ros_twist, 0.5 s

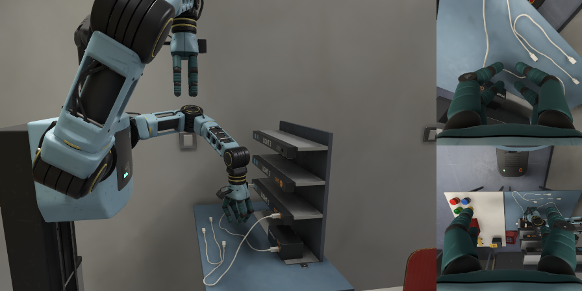R 281 -47 575, 0 0 -100, 0 100 0, 112, tips 19 -66 131, 19 66 131, -19 66 131, -19 -66 131. L 457 119 144, 4 2 -100, -57 82 0, 18, tips 19 17 131, 19 -17 131, -19 -16 131, -19 17 131. Base. Camera 264 -735 564, 14 97 -18, 99 -14 0

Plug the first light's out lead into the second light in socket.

right_twist: {linear: {x: 0.000, y: 0.000, z: 0.000}, angular: {x: 0.00, y: 0.00, z: 0.00}}
right_gripper: {position: 0.112}
right_thumb: {thumb_x: 0.000, thumb_y: 0.000, thumb_z: 0.000}
right_index: {index_x: 0.000, index_y: 0.000, index_z: 0.000}
right_middle: {middle_x: 0.000, middle_y: 0.000, middle_z: 0.000}
right_ring: {ring_x: 0.000, ring_y: 0.000, ring_z: 0.000}
left_twist: {linear: {x: -0.036, y: 0.035, z: -0.060}, angular: {x: -0.03, y: 0.02, z: 0.70}}
left_gripper: {position: 0.018}
left_thumb: {thumb_x: 0.000, thumb_y: 0.000, thumb_z: 0.000}
left_index: {index_x: 0.000, index_y: 0.000, index_z: 0.000}
left_middle: {middle_x: 0.000, middle_y: 0.000, middle_z: 0.000}
left_ring: {ring_x: 0.000, ring_y: 0.000, ring_z: 0.000}
cmd_vel: {linear: {x: 0.000, y: 0.000}, angular: {z: 0.000}}
